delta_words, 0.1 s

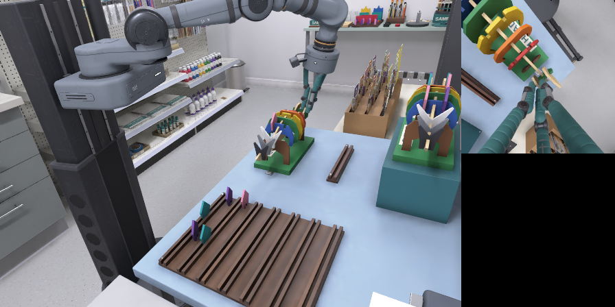R 221 422 1012, -19 98 11, -84 -22 50, 11. Base. Camera 1342, -5 49 87, 100 9 0

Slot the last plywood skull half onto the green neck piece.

R left 3 down 1 away 2 tipnear 2 tipright 4 close 11 B500500500
